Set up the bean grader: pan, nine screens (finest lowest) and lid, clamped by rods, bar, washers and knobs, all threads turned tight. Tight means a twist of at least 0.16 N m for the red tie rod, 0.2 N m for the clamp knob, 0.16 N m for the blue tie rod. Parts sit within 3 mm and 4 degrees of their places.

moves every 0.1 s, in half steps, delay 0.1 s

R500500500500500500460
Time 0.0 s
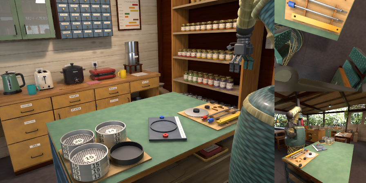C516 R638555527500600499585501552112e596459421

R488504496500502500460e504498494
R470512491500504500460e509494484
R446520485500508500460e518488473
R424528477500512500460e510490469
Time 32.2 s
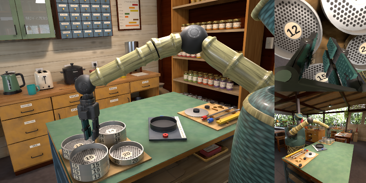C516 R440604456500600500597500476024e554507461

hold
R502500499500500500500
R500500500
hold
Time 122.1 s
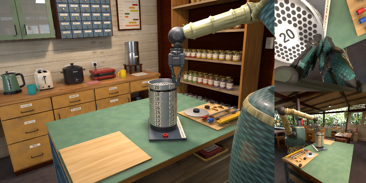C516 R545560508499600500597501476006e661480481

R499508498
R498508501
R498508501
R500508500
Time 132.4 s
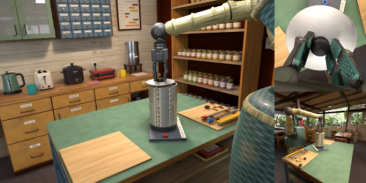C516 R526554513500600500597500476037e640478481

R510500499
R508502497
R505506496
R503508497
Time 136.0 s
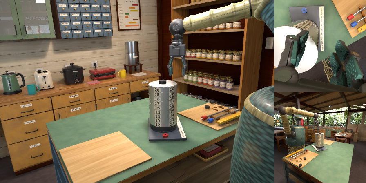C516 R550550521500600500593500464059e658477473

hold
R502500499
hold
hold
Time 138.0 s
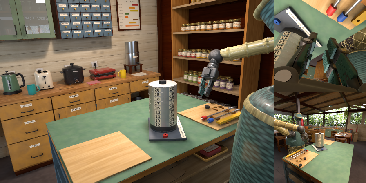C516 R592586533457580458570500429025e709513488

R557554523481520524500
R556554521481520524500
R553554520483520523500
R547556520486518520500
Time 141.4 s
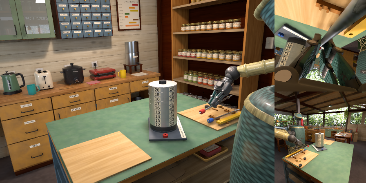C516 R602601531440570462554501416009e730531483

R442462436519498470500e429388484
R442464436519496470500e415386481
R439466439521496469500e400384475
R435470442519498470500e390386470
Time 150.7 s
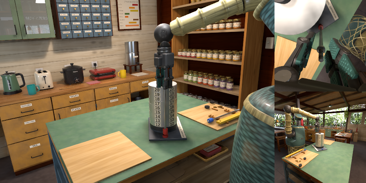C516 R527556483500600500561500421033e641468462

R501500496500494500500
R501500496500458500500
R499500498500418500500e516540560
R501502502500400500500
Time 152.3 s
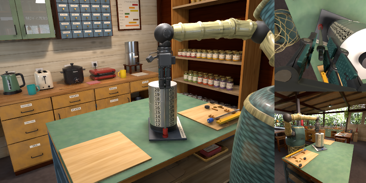C516 R527556483500600500491500600025e646503499

R499500498500398500500
R499502498500398500500e489548529
R499502498500398500500
R498500501500398500500e488548525
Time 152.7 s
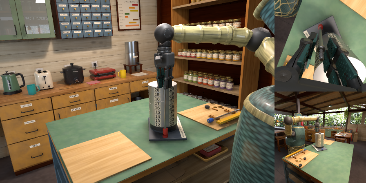C516 R527556482500600500424500565025e644513506

R500498500500398500500
R499500498500398500500e484544520
R499500498500398500500e484546520
R500502500500398500500e483544519
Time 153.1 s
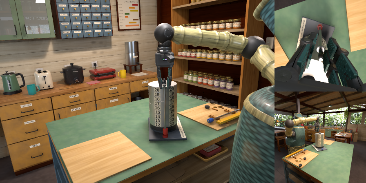C516 R527556483500600500400500493025e641523511

R500502500502398499500e482542517
R499500498503398501500
R499500498500398500500e484540514
R500500500500398500500
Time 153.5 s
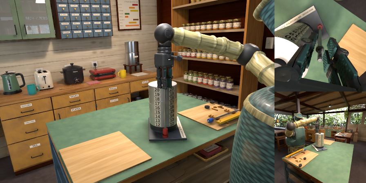C516 R527556483500600500434500425025e638532514

R498502501500404500500e483538512
R499500498500440500500
hold
hold
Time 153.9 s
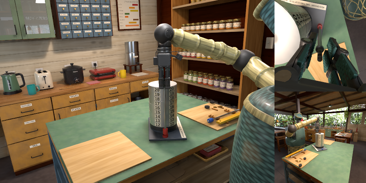C516 R527556483500600500484500401025e635539517

R500500500500500500476
R500500500
hold
hold
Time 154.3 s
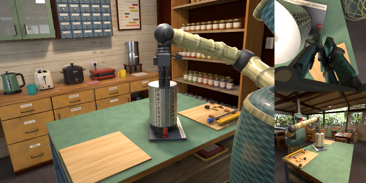C516 R527557483500600500484500401013e635539517

hold
hold
R501498497499544498500e504484494
R501498497499586498500e511468490
R501498497500602500500e517460488
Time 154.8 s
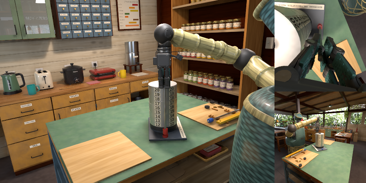C516 R527557483500600500463500407012e635538516

R501498497500604500500e516458486
R501498497499604498500
R501498497499604498500e515456482
R501498497500604500500e513460483
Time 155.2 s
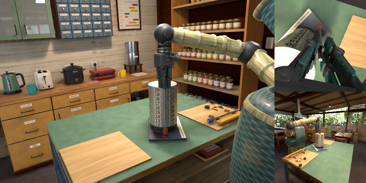C516 R527557483500600500408500460012e639529513

R501498497500604500500e512458481
R501498497499604498500
R501498497499604498500e511454477
R501500497499604498500
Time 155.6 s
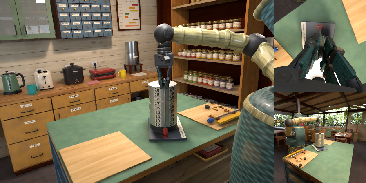C516 R527557483500600500407500536012e642520509

R501500497500602500500e510456475
R501500497500604500500
R501500497499604498500e507454472
R499500498499604498500
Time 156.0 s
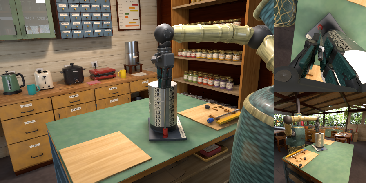C516 R527557483499600500459500591012e645510504

R499500498499604498500e505452466
R501500497499604498500e505454466
R502500499500604500500e504452463
R501500497500604500500
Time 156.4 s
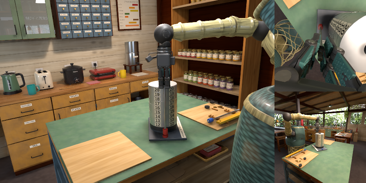C516 R527557483500600500535500594012e646500497

R499500498499604498500e500450456
R499500498499602498500
R500500500500602500500e498450452
R502500499502602499500e496452451
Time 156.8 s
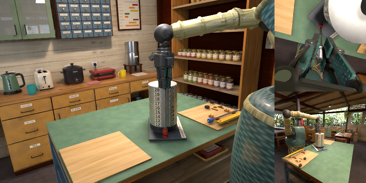C516 R527557483500600500591500542012e646489487

R502500499499602498500
R500500500499602498500e489448438
R500500500502602499500e487450439
R500500500502602499500
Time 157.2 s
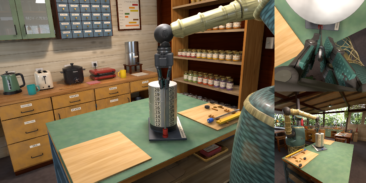C516 R527557483500600500594500465012e645478475

R500500500500596500512e482454434
R500500500500560500500
hold
hold
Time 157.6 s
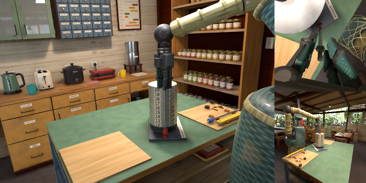C516 R527557483500600500561500421024e642469463

R500498500502492499500
R499498498502456499500e509520531
R499500498500416500500
R501502502500396500500e518550570
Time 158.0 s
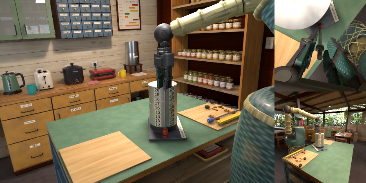C516 R527556482500600501578501437024e642471466

R500500500500394500500
R499500498500394500500e510556566
R499500498500394500500
R500502500500396500500e504554556
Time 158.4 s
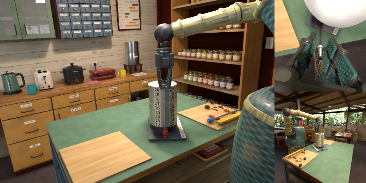C516 R527556482500600500599500513024e646482480

R500500500500396500500e502556554
R499500498500394500500
R499500498500394500500e497552546
R499502498500394500500e494554544
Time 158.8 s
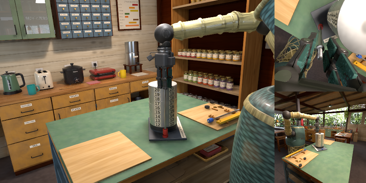C516 R527556483500600500560500580024e647493491

R498502501500394500500e493554541
R500500500500396500500e492550537
R499500498502396499500e490548533
R499500498502396499500
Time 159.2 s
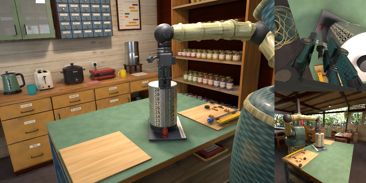C516 R527556483500600500484500599024e646505500

R499502498500394500500e489548529
R500500500500394500500e489552529
R500502500500394500500
R499500498500394500500e485546524
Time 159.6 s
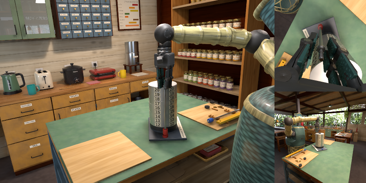C516 R527557483500600500417500556024e643515507

R499500498500394500500
R498502501500396500500e484546520
R500502500500396500500e484548520
R499500498500394500500e483544519
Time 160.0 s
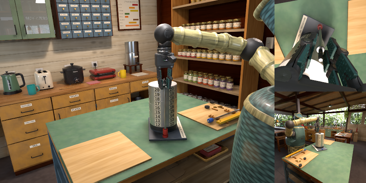C516 R527557483500600500402500480024e641525512

R499500498500394500500e482540515
R499500498500394500500e484540514
R500500500500402500500e485538512
R500500500501440502500
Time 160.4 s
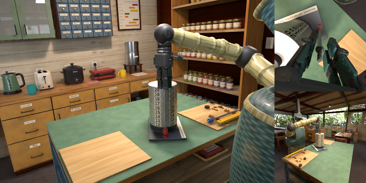C516 R527556483500600500447500415024e637534515

R499500498500480500500
hold
R497500499502500499476
hold
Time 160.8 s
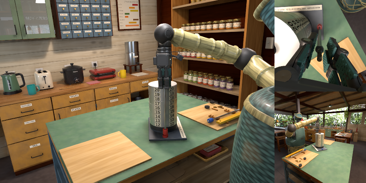C516 R527557483500600500462500407024e636537516

hold
R501500497
hold
hold
R501500497498544501500e505486496
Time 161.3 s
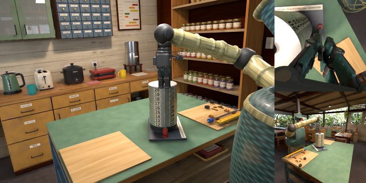C516 R527557483500600501462500407012e636537516

R501500497498590501500e514470491
R501500497499606498500e516460486
R501500497499606498500e516458484
R501500497499606498500e516458484
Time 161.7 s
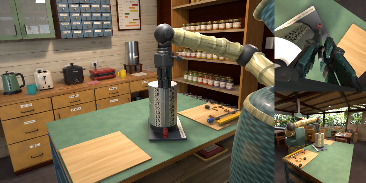C516 R527557483500600500420500439012e638531514

R501500497500606500500e515456482
R501500497500606500500e514456480
R501500497499606498500
R501500497499608498500e513452476
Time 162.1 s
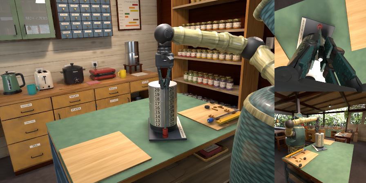C516 R527557483499600500401499514012e641522511

R501500497499608498500e511458477
R501500497499606498500
R501500497499606498500e509452471
R501500497499608498500e509454471
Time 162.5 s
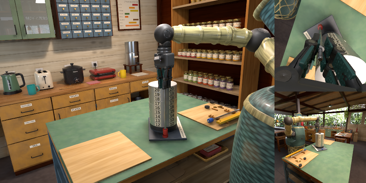C516 R527557483500600500442500582012e644512505

R501500497500606500500e509452470
R501500497500606500500
R501500497499606498500e504448463
R501500497499606498500e501452461
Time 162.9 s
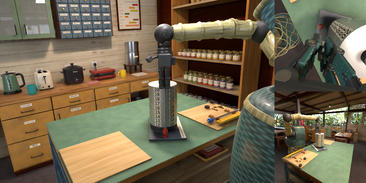C516 R527557483499600500519500598012e646501498

R499500498499606498500e502450457
R501500497499608498500e501448453
R502500499499606498500
R500500500500606500500e496446446
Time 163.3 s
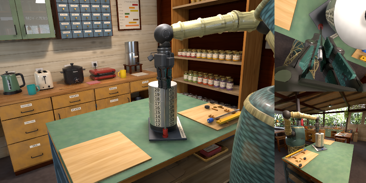C516 R527557483500600500584500554012e646491489

R500500500502608499500e494448445
R500500500501606497500
R500500500499606498500e488446434
R500500500500606500500e486450435
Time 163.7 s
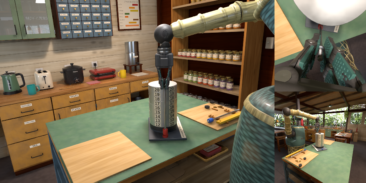C516 R527557483500600500597500477012e645479477

R502500499500598500512
R500500500502560499500e487470456
R500500500502520499500
hold
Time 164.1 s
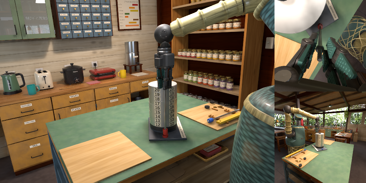C516 R527557482500600500562500422024e642470464

R501500502500492500500
R499498498500456500500
R499498498500416500500e516540558
R500502500500398500500e516552571
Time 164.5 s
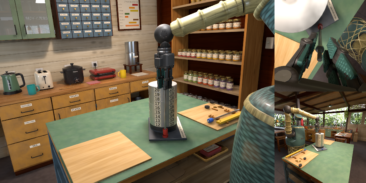C516 R527557482500600500572500431024e643471467

R501502502500394500500e513554568
R499500498500394500500e511554562
R499500496500394500500e508554559
R500500500500396500500e504554556
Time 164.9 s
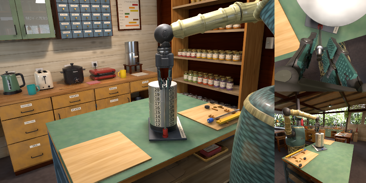C516 R527557483500600500600500503024e646483481

R498500501500396500500
R497500499500394500500e499552547
R499500498500394500500
R500502500500394500500e496554544
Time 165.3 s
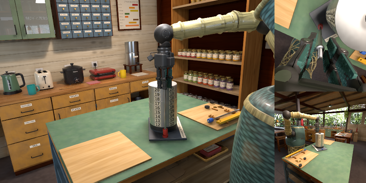C516 R527557482500600500567500574024e646494492

R500502500500396500500
R499502498500394500500e493552536
R499500498500394500500e491552535
R500500500500396500500e490550533
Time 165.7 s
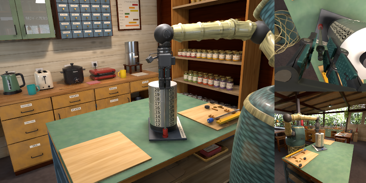C516 R527557483500600500493500600024e645505501

R500500500500396500500
R499502498500394500500e488548527
R499500498500394500500
R498502501500394500500e487548524
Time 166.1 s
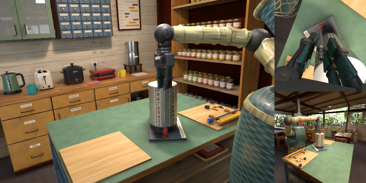C516 R527557483500600500424500564024e643516507

R499500498501394502500e484548522
R499500498501396502500e486546520
R500500500502396499500e485542518
R500502500502394499500e482542517
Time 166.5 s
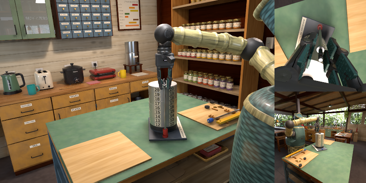C516 R527557483499600500401499489024e640526512

R497502499500394500500e484542516
R499500498500396500500e484542514
R500500500500404500500
R500500500500440500500e489522506
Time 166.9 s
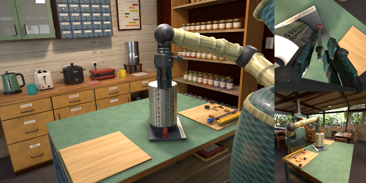C516 R527557483500600500439500421024e637535516

R499500498500478500500
R499500498
R499500498500500500476
hold
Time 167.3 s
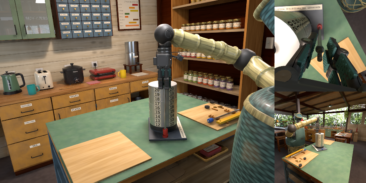C516 R527557483500600500463500407024e636538516

hold
hold
hold
hold
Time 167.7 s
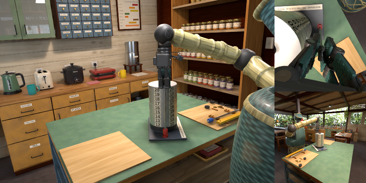C516 R527557483499600500462500407012e636538516

R501500497499546498500e507482495
R501500497499590498500e511466490
R501500497499604498500e514460487
R501500497500606500500e516458484
